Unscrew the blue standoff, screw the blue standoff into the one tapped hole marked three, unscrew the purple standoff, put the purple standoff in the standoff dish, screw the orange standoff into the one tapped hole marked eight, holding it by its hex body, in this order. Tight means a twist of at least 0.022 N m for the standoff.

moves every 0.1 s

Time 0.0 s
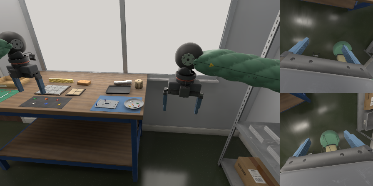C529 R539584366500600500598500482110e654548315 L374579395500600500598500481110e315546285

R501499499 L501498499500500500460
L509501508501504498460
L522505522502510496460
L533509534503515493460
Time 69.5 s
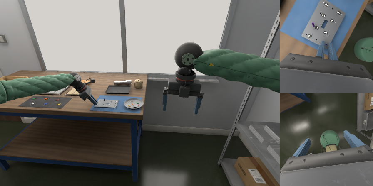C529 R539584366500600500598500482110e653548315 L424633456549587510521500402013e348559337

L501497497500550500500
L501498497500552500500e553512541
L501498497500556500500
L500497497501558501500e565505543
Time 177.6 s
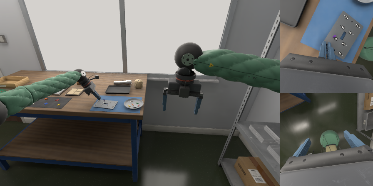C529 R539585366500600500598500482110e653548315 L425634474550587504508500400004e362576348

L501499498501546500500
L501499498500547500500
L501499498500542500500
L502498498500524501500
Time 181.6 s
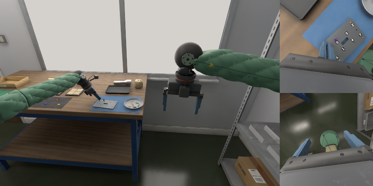C529 R539584366500600500598500482110e653548315 L425634475546587520541500409004e357579344

R501499499 L501500497500545500500
L501499497500547500500
L501499498501547500500
L501499498501532501500
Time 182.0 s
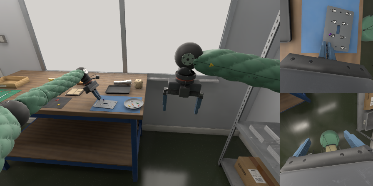C529 R539584366500600500598500482110e653548315 L425634474548586484469500405004e375583355

L501499498500513501500
hold
R499498498 L500499497
L500499498501501501500
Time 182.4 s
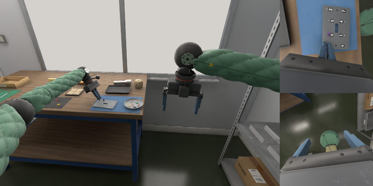C529 R539584365500600500598500481110e653548315 L425634474547586482464500407004e379582358

R501499499 L501499498500513501500
L501499498500526501500
L502499498500523501500
R501499499
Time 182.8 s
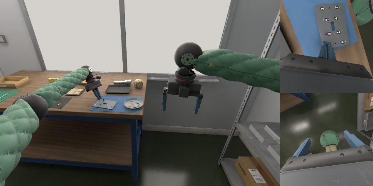C529 R538585366500600500598500482110e652548315 L425635474541586469440500420004e390580363

hold
L499499497
R500498498 L499499497500500501512
hold
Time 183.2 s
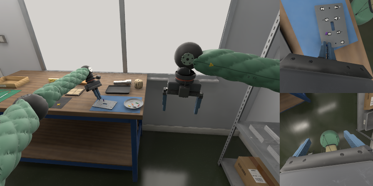C529 R539584365500600500598500482110e653548315 L425635474541586469440500420008e390580363

R501499499 L501499497
hold
L501497498
L501492498
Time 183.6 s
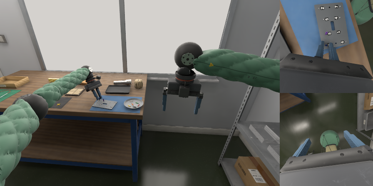C529 R539584365500600500598500482110e653548315 L425635474540586469440500420016e390580363

L501487497501501500500e517492509
L505482496501503500500
L509479494500506500500
L518486490500508500500
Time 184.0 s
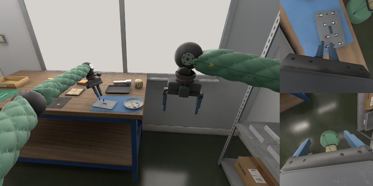C529 R539584365500600500598500482110e653548315 L427628473538586467435500424016e390576363

L525495487500508500500
L520501489500505500500
L508499495500502500500
hold
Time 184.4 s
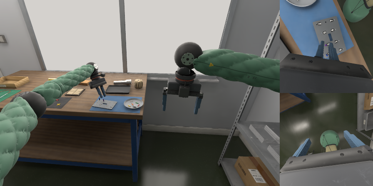C529 R539584365500600500598500482110e652548315 L433628470536587465430500429016e389577363

hold
L501505498
L501511498500501500500
L500513498
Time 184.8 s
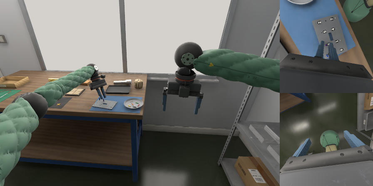C529 R539584365500600500598500482110e653548315 L433632470536586465430500429016e390578363

L500510498
L500505497
hold
L501497498
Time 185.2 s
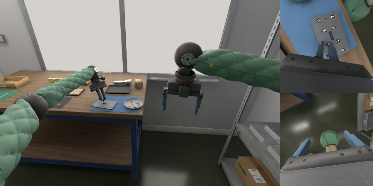C529 R539584365500600500598500482110e653548315 L433634469536586465429500429016e390580363

hold
L501498498500500500484
hold
hold
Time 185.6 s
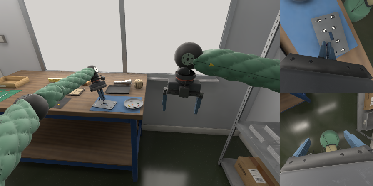C529 R539584365500600500598500482110e652548315 L433634470536586464429500429004e390580363

hold
L501498498501497500500e513497507
L501498499501479501500e487493496
L501498499500460501500e464498484
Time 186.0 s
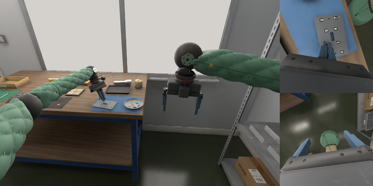C529 R538585365500600500598500482110e652548315 L433634470541587473445500417004e385578361

L499498499500449500500e452499476
R500498499 L500498500501447499500e453490475
L501498500500449499500e462475479
R502499499 L501498499500454500500e474468486
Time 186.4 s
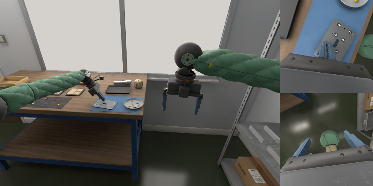C529 R539584365500600500598500482110e653548315 L434634471550586505508501400004e363572349

L500498499500458500500e482473489
L500498499500461500500
L498498499499463500500
Re497502503 L499498499500465500500e501486501
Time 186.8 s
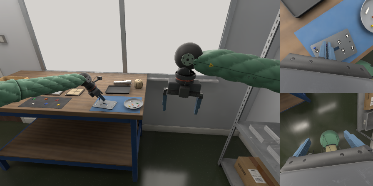C529 R539585366500600500598500482110e653548315 L433634471537587534567500426004e353561343

L500499499500466500500
L500498499500466500500
R501499499 L500498498499466500500
L500498498499466500500e517489513
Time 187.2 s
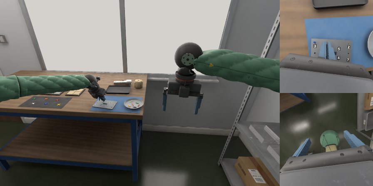C529 R539584366500600500598500482110e653548315 L433634471516587547595500467004e354554343

L501498498500465500500
L501498499500462500500
L501498499500460500500e530497522
L500498499500455500500
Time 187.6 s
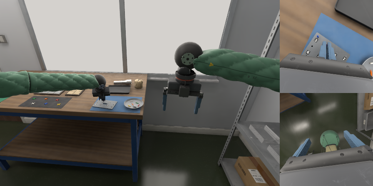C529 R539584366500600500598500482110e653548315 L433634471488587549597500524004e361550348

L500498498500450500500e545500530
L500498498500446500500
L501498498500443500500e557508532
L501498497500441501500
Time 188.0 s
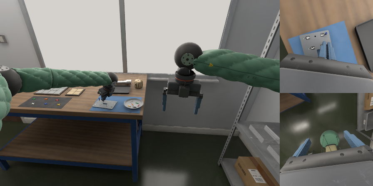C529 R539584366500600500598500482110e652548315 L432634471457587525550500587004e377549359

L501498497500440501500e563520530
L501498497500440500500
L502498497501440500500e562526523
L502498496500452501500
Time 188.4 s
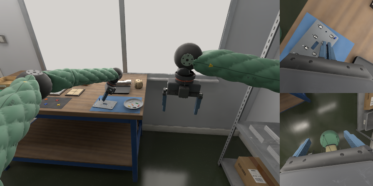C529 R538585365500600500598500482110e652548315 L432635470452587487474501597004e398557368

L502498497500475501500
hold
hold
L500498498
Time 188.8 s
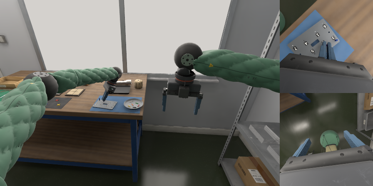C529 R538585365500600500598500482110e652548315 L432635470455586477454500589004e403559369

hold
L501498499500500500510
L501498499500500500509
hold
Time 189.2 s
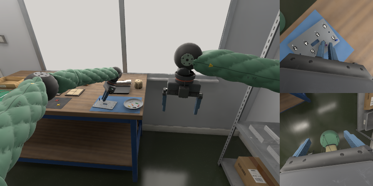C529 R538585365500600500598500482110e652548315 L432635470455586476454501589013e403559369

hold
L500498498501510500500
Re498504502 L500498499501532500500e488494496
L499497499500550500500
